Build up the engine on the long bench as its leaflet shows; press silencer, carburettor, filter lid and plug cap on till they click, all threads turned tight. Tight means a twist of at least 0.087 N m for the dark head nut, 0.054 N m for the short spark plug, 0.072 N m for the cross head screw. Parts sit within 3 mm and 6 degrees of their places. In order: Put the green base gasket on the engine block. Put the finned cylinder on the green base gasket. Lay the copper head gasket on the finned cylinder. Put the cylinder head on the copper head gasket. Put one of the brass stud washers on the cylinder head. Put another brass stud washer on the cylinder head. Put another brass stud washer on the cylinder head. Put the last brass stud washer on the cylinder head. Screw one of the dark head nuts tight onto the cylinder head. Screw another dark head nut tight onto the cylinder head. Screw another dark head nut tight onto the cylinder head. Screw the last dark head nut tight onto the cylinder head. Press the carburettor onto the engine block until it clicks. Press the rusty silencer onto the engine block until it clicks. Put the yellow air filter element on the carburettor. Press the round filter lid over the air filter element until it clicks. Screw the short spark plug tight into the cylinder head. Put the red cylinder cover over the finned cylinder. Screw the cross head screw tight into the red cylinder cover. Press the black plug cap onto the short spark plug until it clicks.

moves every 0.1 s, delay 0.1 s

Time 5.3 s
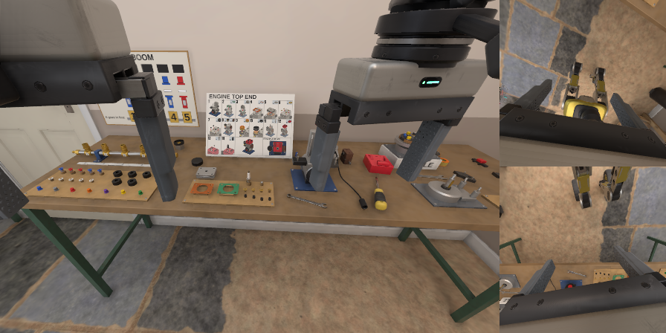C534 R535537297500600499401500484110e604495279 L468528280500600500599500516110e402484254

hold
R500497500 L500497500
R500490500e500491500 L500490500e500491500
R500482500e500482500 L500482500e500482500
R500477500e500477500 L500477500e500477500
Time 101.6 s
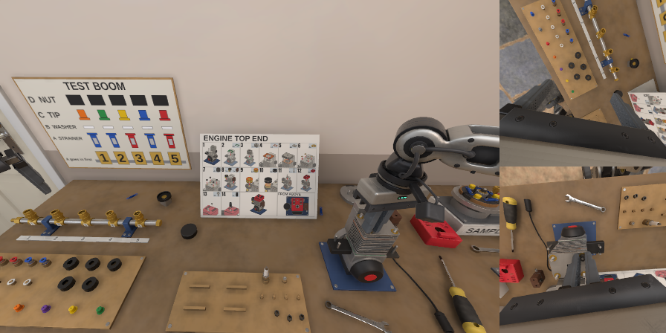C534 R568588319499600500400499491009e622527271 L396560306485596525563490577110e373520229

R500500500500557500500
R500500500500558500500
R500500500500559501500
R500500500500559501500
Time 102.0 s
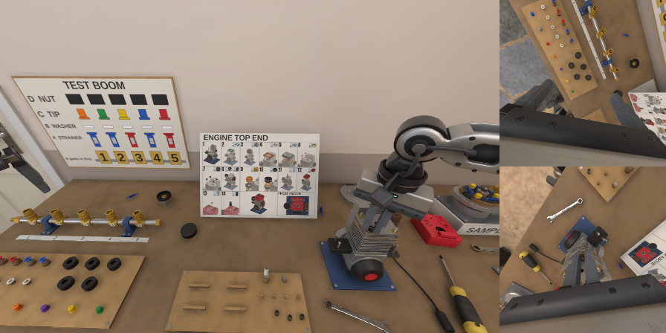C534 R568588319500600500426500568009e622526271 L396559306485596525563490577110e373520229

R500500500500558500500e500497500
R500500499500558500500
R500500499500559500500
R500500499500559500500
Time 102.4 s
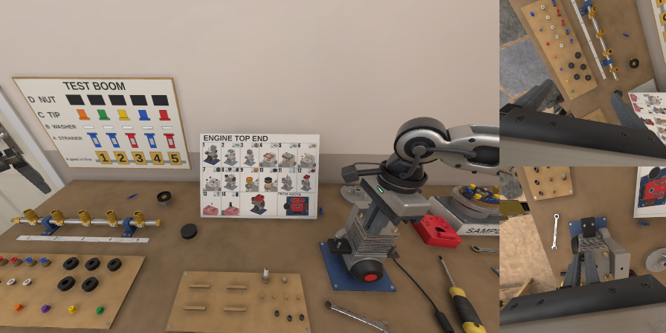C534 R568588319500600500505500600009e622526271 L396560306485596525563490577110e373520229

R500500499500558500500e500499500
R500500499500558501500
R500500499500559501500
R500500499499559500500e500497500
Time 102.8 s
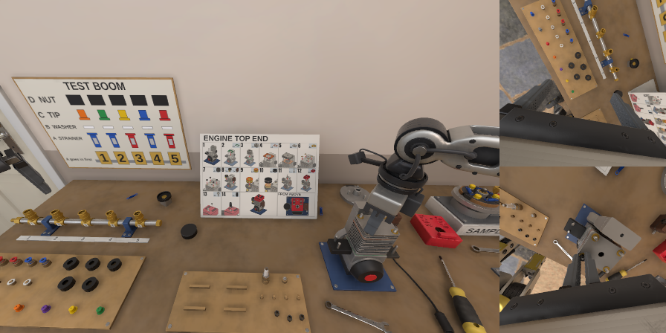C534 R568588319499600501580500560009e622526271 L396560306485596525563490577110e373520229

R500500499499558500500
R500500499499558500500
R500500499500559500500
R500500499500559500500e500498500
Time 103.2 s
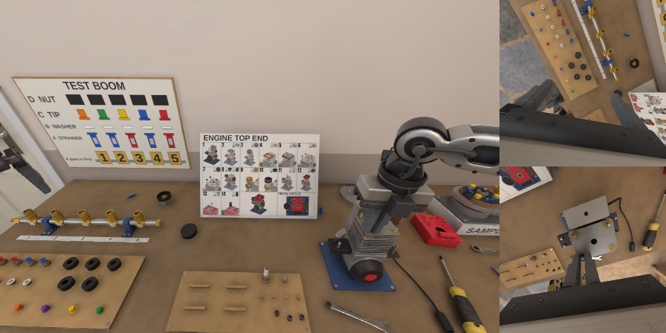C534 R568588319500600500597500477009e622526271 L396559306485596525563490577110e373520229

R499500499500558500500
R499500499499558501500
R499500499499559501500
R499500499500559501500e500498499
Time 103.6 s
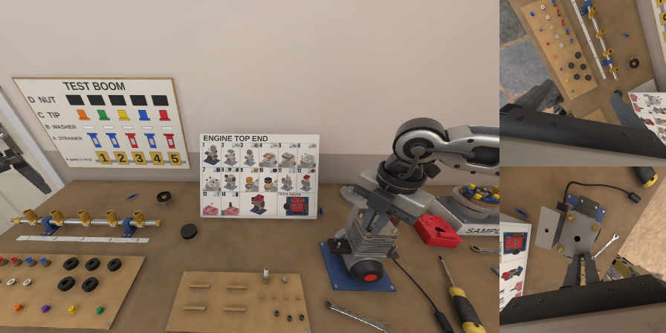C534 R568589319500600500545500411009e622526271 L396560306485596525563490577110e373520229

R499500499500558500500
R499500499499554500500
R499500499499534501500
R499500499500513501500
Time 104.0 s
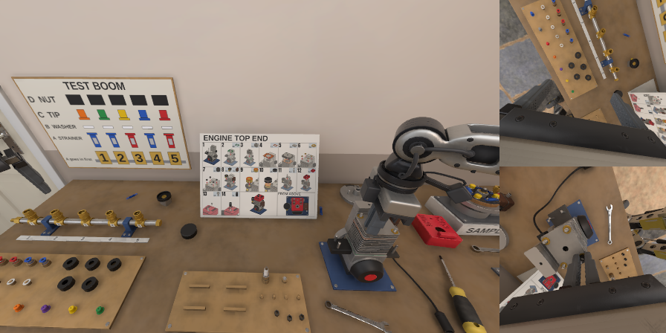C534 R568588319500600500467500406009e622525272 L396560306485596525563490577110e373520229

hold
hold
R499500499500475500510
R499500499500451500508e499499501
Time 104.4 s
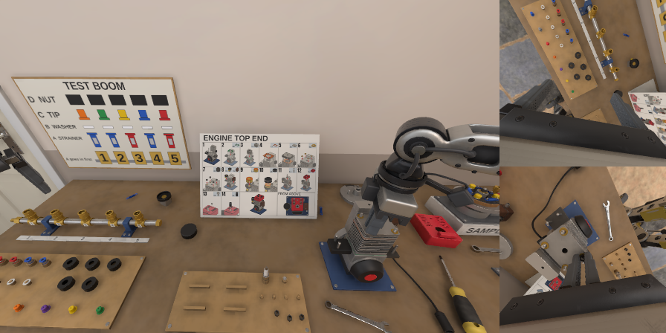C534 R568588319500600500465500406011e622526271 L396559306485596525563490577110e373520229

R500500500500441500500
R500500500500441500500
R501500500500442499500
R501500500500442500500e500497499
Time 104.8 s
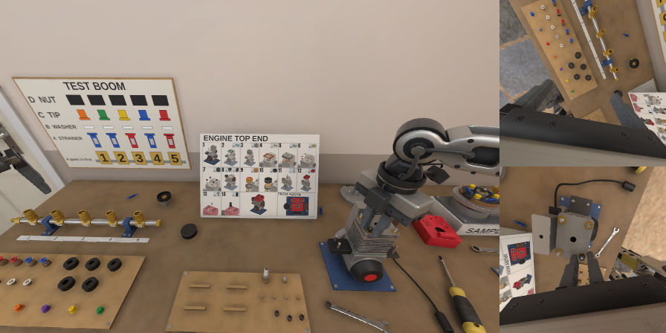C534 R568589319500600500549500413017e622526271 L396560306485596525563490577110e373520229

R500500500500441500500
R500499500501441500500
R500500500500442500500
R501500500500442500500
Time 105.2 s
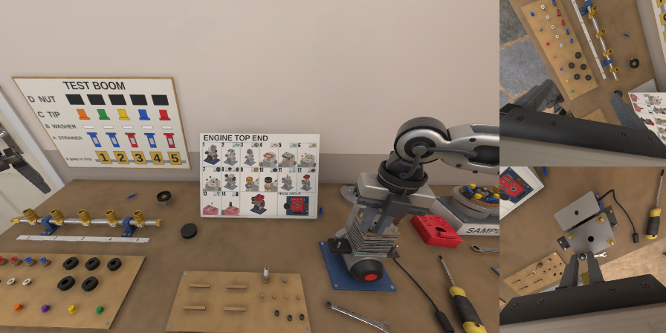C534 R568588319500600500598500482017e622525271 L396559306485596525563490577110e373520229

R500500500500441500500e500499500
R500500500500441500500
R500500501501442500500
R501500501501442500500
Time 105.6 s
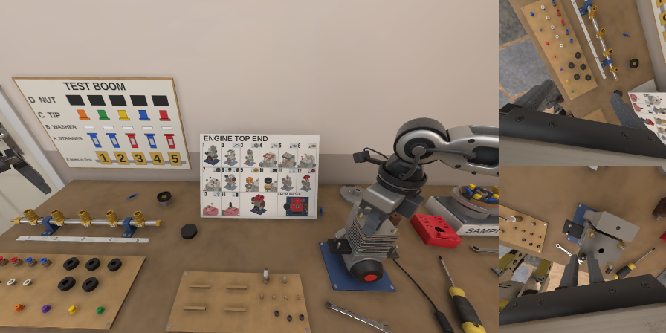C534 R568589319500600500577500564017e622526271 L396560306485596525563490577110e373520229

R500500500500441500500e499499501
R500500500500441500500
R500500500500442500500
R500500500500442499500
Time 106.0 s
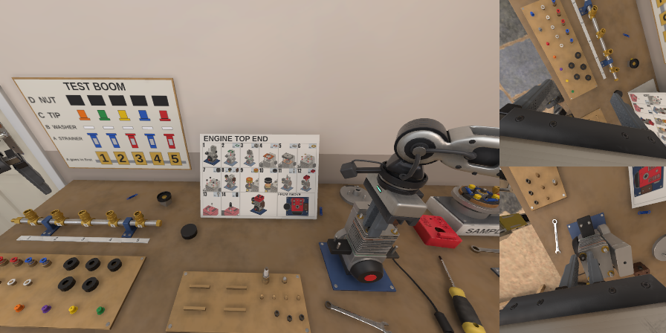C534 R568589319499600500500500600017e622527271 L396560306485596525563490577110e373520229

R500500500500441499500e499498501
R499500500500441500500
R499500500500442500500
R500500500500442500500
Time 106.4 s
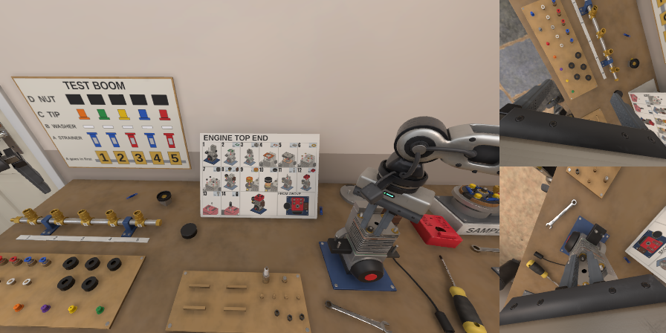C534 R568588319500600500423500564017e622526271 L396559306485596525563490577110e373520229

R500500500500442500500e500498500
R500500500500445500500
R500500500500465500500
R500501500500492500483
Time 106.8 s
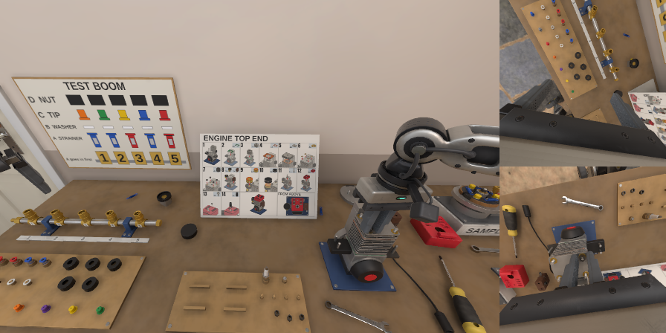C534 R568588319499600500401499489017e622526271 L396560306485596525563490577110e373520229

R500500501500523500500
R500500500500546500500
R500500500500557500500
R500500500500559500500e500496499
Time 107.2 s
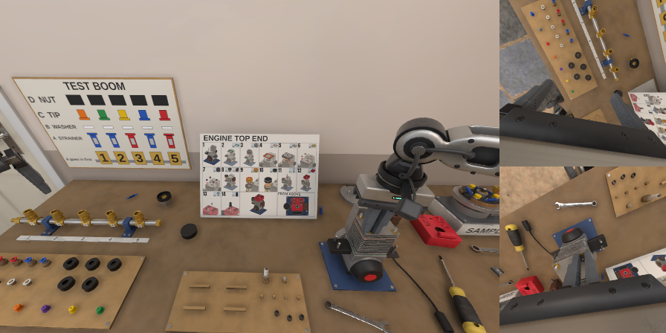C534 R568589319500600500405500530009e622527271 L396560306485596525563490577110e373520229

R500500500500559500500
R500500500500558500500
R501500500500558501500
R501500500500559501500
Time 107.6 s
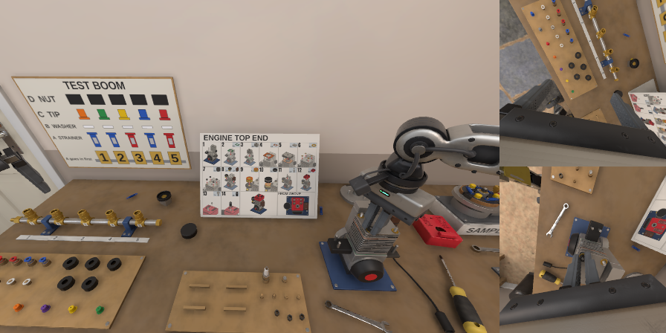C534 R568588319500600500462500593009e622526271 L396559306485596525563490577110e373520229

R501500499500559500500e500499500
R501500499500559500500
R501500499499558500500
R501500499499558500500e499499501
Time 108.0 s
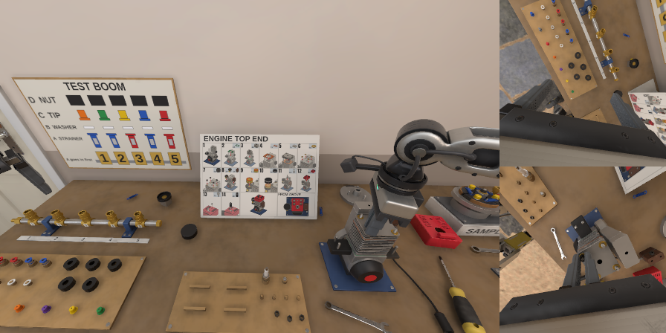C534 R568589319499600501547500588009e622527271 L396560306485596525563490577110e373520229

R501500499499559500500
R500500498500559500500
R500500498500559500500e499496500
R500500498499558500500
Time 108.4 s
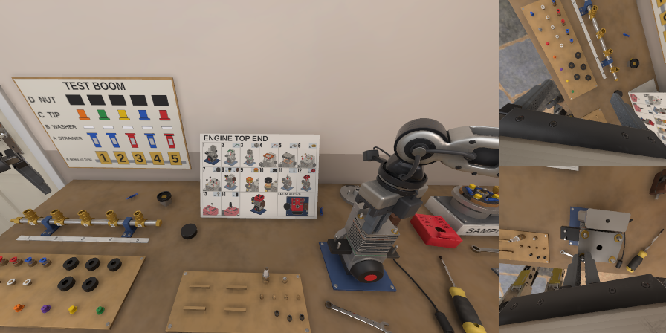C534 R568589319500600501598500520009e622527271 L396560306485596525563490577110e373520229

R500500498499558500500
R500500498499559501500
R499500498499559501500
R499499498499555500500
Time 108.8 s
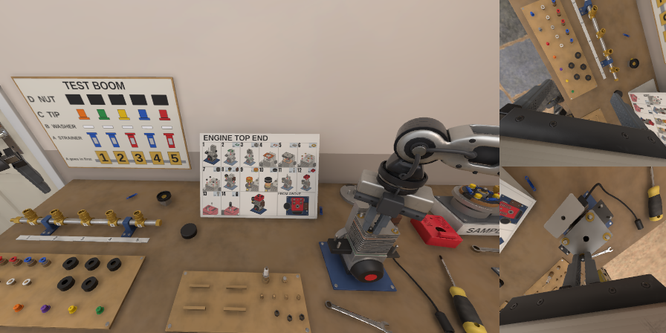C534 R568588319500600501578501438009e622526271 L396559306485596525563490577110e373520229

R499499499499535500500
hold
R500499499500503500500
R500500499500501500500
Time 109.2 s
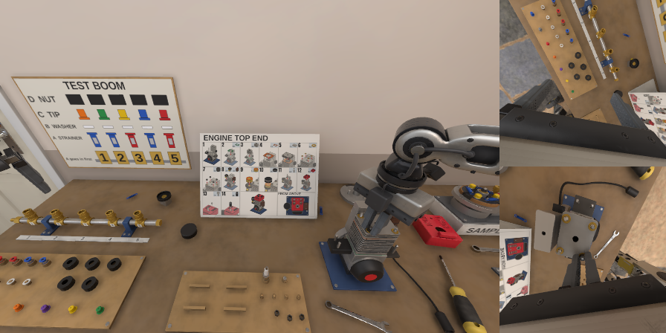C534 R568588319500600500547500412010e622526272 L396559306485596525563490577110e373520229

hold
R500500499500500500510
R500500499500500500507
hold
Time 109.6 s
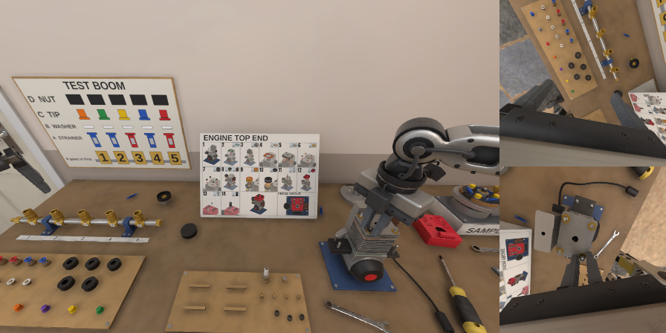C534 R568588319500600500546500411020e622526272 L396559306485596525563490577110e373520229

hold
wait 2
R500494500
R499489500e500494499
R494487497500499500500
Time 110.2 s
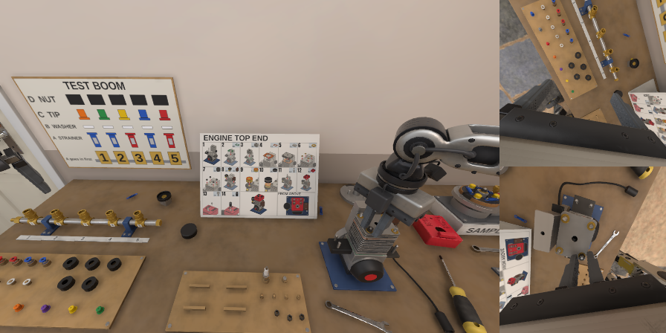C534 R568587319500600500546500411017e622526271 L396559306485596525563490577110e373520229

R486491493500495500500
R472504486500480500500
R460516481500463500500
R458523480499452500500e482491528
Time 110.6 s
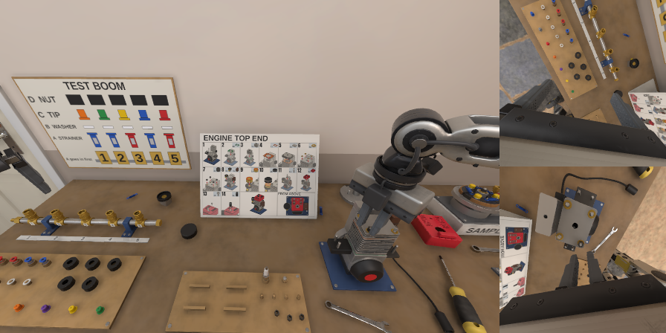C534 R561585316500600500557500418017e620523274 L396559306485596525563490577110e373520229

R462525481500447500500e479495529
R466525482500445500500e477498529
R468525484500445501504e475499528
R469525485500445501500
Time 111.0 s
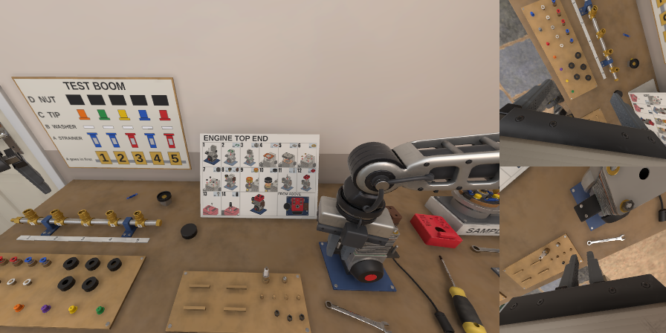C534 R545596307501600500598499481017e611521287 L396560306485596525563490577110e373520229

R470526485500445500500
R469529485500445500500
R468532484500446501500e462512528
R467535484500451501500e456515527
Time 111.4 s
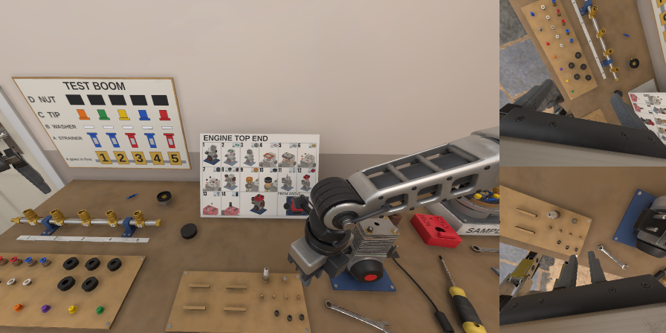C534 R531607301501600500580499560021e597523300 L396559306485596525563490577110e373520229

R469537485500458500500e455520524
R478531489500475500500e467518516
R489521494500492501500
R496510498500499501500
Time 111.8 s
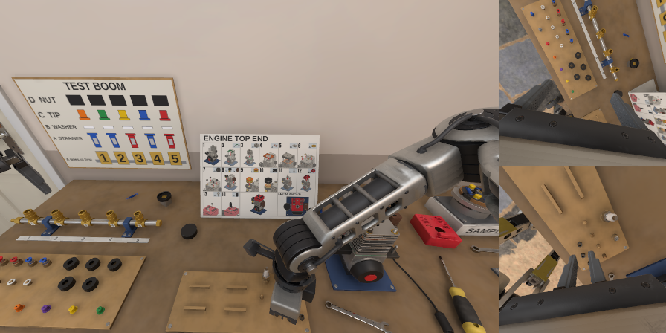C534 R519623294501600500533500595021e579531310 L397560306485596525563490577110e373520229

hold
R500500500
hold
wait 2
R500504501500502500500
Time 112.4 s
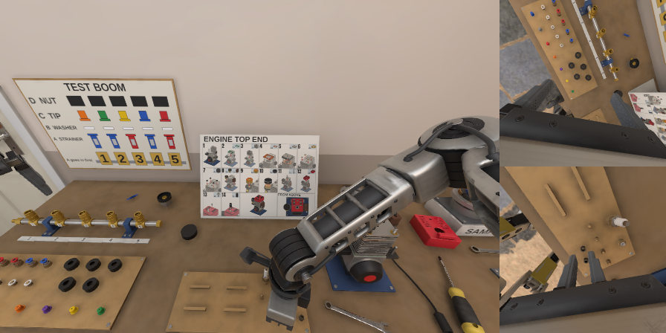C534 R518626294500600500532500595021e578534310 L396561306485596525563490577110e373520229

R501509501500504500500
R501514501500505500500
R501517501500505500500
R501514500500504500500
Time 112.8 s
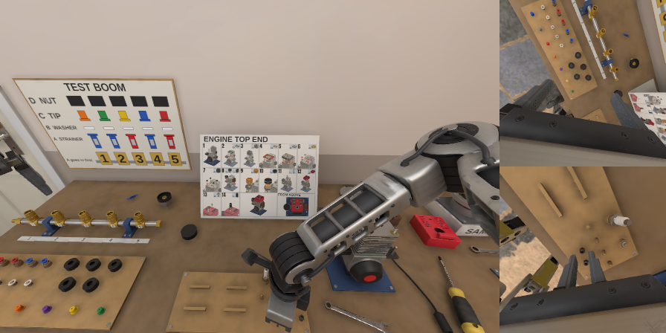C534 R518629294500600500536500593021e577537310 L396561306485596525563490577110e373520229

R500508500
hold
hold
R500500500500500500479
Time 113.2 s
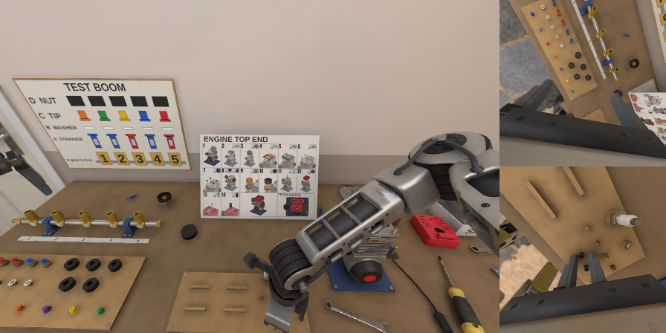C534 R518633294500600500539500592021e577540310 L396561306485596525563490577110e373520229

hold
hold
hold
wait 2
R500495500
